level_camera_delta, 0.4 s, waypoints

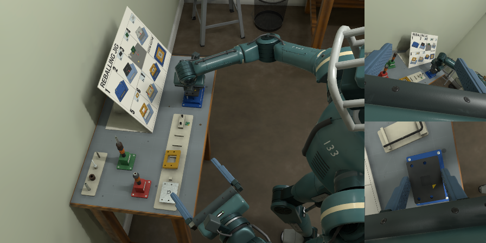R -64 1176 992, 6 90 44, 99 1 -16, 55. L -40 794 390, -54 7 84, 79 -30 53, 110. Base. Camera 1240, -7 82 57, 100 9 0

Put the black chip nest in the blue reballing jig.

R500512499500500500494 L500500500 B500500500
